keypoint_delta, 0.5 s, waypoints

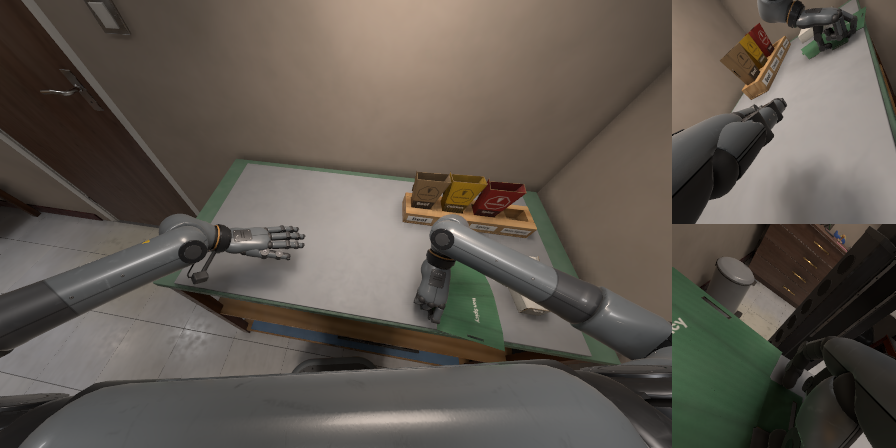R 249 623 189, 0 100 1, -31 1 -95, 25, tips 17 18 108, 27 76 108, 6 44 66, -13 42 59. L -184 556 287, 14 99 6, -91 15 -37, 28, tips 60 -103 74, 33 -143 96, 6 -153 101, -22 -144 97. Base. Camera 631, 0 81 59, 100 0 0

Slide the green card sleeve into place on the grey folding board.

R489489522487501488489500520t500503499i499497500m500500500r500500500 L501500500503499502495500499t498499500i500500500m500500500r500501500 B500500500
